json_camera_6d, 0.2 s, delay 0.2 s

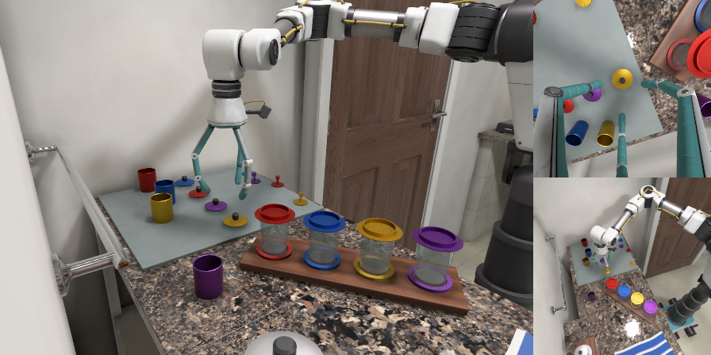R -85 22 786, -2 93 36, -33 34 -88, 82, tips 0 -47 200, 41 24 200, -41 24 199. Base. Camera 1310, 1 -94 -35
{"arm": {"position": [-0.085, 0.022, 0.786], "rotation": [0.943, 0.135, -0.305, -0.333, 0.339, -0.880], "gripper": 0.082, "thumb": [0.000, -0.047, 0.200], "index": [0.041, 0.024, 0.200], "middle": [-0.041, 0.024, 0.199]}, "base": [0.000, 0.000, 0.000]}

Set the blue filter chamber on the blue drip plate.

{"arm": {"position": [-0.095, 0.025, 0.799], "rotation": [0.942, 0.122, -0.312, -0.335, 0.333, -0.881], "gripper": 0.082, "thumb": [0.000, -0.048, 0.199], "index": [0.041, 0.024, 0.200], "middle": [-0.042, 0.024, 0.200]}, "base": [0.036, -0.062, 0.001]}
